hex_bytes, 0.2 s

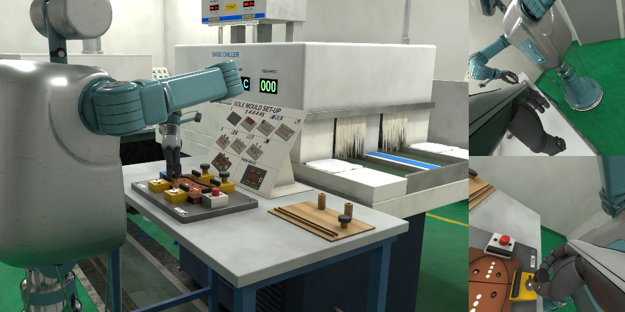R -171 334 1230, 0 100 0, 6 0 -100, 23, tips 15 27 124, 25 66 125, 6 65 125. L -498 290 1590, 0 100 0, -40 0 92, 64, tips 15 -7 124, 21 -87 126, 4 -86 125. Base. Camera 442, 0 23 97, 100 -1 0

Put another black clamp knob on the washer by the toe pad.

7EB800832800800800E9180080080080080080080080080080080080080080080053C800800800800800800800800800800800800
